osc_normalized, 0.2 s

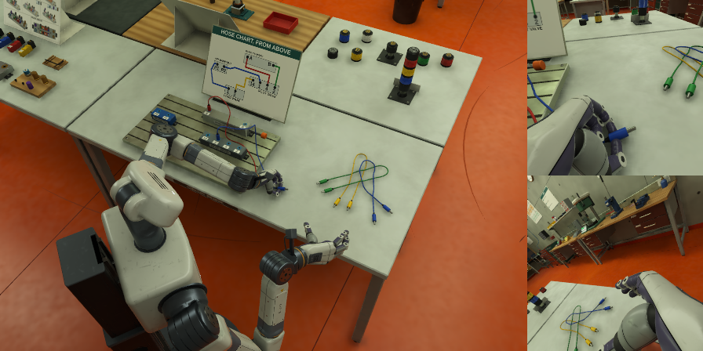R 519 -82 235, 58 72 -38, 76 -65 -6, 96, tips 15 -12 123, 21 106 124, 4 106 125, -13 107 122, -28 104 102. L 541 267 -4, 38 -35 -86, -67 -74 1, 1, tips 18 -35 106, 19 -57 107, 7 -45 63, -10 -42 57, -22 -42 51. Base. Camera 91 -665 1400, 24 57 -78, 90 -42 -4

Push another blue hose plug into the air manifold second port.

[0.000, 0.000, 0.000, 0.000, 0.000, 0.000, -1.00, 0.000, 0.000, 0.000, 0.000, 0.000, 0.000, 0.000, 0.000, 0.000, 0.000, 0.000, 0.000, 0.000, 0.000, 0.000, -0.019, 0.014, 0.191, 0.027, 0.014, -0.008, 1.00, 0.000, 0.000, 0.000, 0.001, 0.004, -0.004, 0.000, 0.000, 0.000, 0.000, 0.000, 0.000, 0.000, 0.000, 0.000, 0.000, 0.000, 0.000]
